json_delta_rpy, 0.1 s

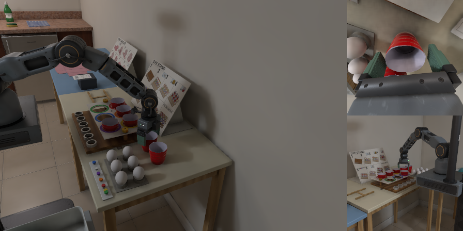R 597 -203 67, 0 0 -100, 86 50 0, 94. Base. Camera 220 -1051 705, 44 75 -49, 88 -48 6

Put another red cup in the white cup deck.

{"arm": {"position": {"x": 0.1, "y": -0.1, "z": 0.4}, "grip": 0.77}}
